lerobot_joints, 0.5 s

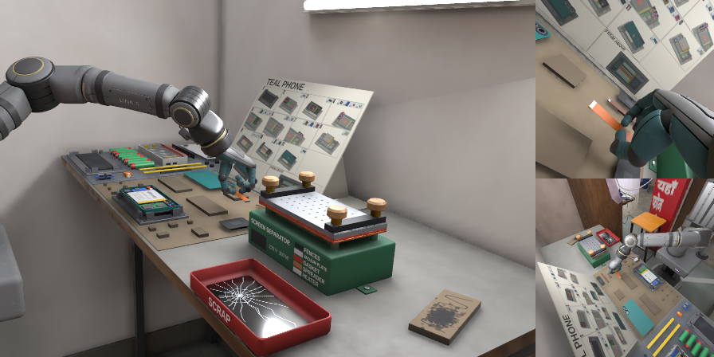R joints -40 57 -82 92 84 54 -48, 592 -92 43, 0 -1 -100, 99 -15 0, 1, tips 15 29 90, 16 48 92, 5 36 58. Torso joints 399. Base. Camera 98 -946 353, 53 80 -26, 84 -54 4
{"j1.pos": -40.3, "j2.pos": 57.3, "j3.pos": -81.6, "j4.pos": 91.7, "j5.pos": 84.1, "j6.pos": 54.0, "j7.pos": -48.4, "grip.pos": 1, "thumb_x.pos": 14.6, "thumb_y.pos": 28.6, "thumb_z.pos": 90.2, "index_x.pos": 15.6, "index_y.pos": 47.7, "index_z.pos": 91.6, "middle_x.pos": 5.2, "middle_y.pos": 36.5, "middle_z.pos": 58.4, "t1.pos": 398.9, "forward.pos": 0.0, "left.pos": 0.0, "turn_left.pos": 0.0}

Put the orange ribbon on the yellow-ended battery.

{"j1.pos": -74.0, "j2.pos": 54.4, "j3.pos": -97.2, "j4.pos": 119.5, "j5.pos": 82.1, "j6.pos": 50.4, "j7.pos": -47.7, "grip.pos": 0, "thumb_x.pos": 15.2, "thumb_y.pos": 29.6, "thumb_z.pos": 89.5, "index_x.pos": 16.2, "index_y.pos": 45.9, "index_z.pos": 90.9, "middle_x.pos": 5.1, "middle_y.pos": 36.5, "middle_z.pos": 58.3, "t1.pos": 399.4, "forward.pos": 0.0, "left.pos": -0.2, "turn_left.pos": 0.0}
